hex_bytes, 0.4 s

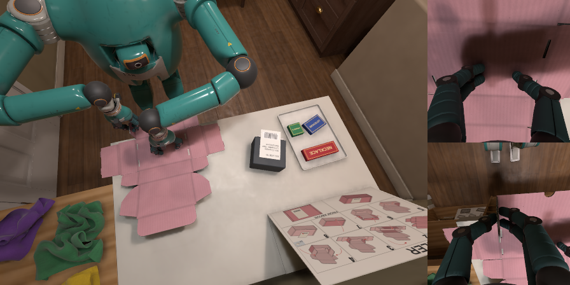R -337 704 335, 1 100 1, 98 -1 22, 0, tips 0 -9 145, 12 7 147, -12 7 146. L -183 731 254, -1 100 -1, 97 1 22, 47, tips 0 32 145, 12 -31 147, -12 -32 147. Base. Camera 751, 0 93 36, 100 0 0

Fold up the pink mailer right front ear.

7FF805800800800800D9780076B80480089B80180089980B800800800800800800989800800800800800800800800800800800800
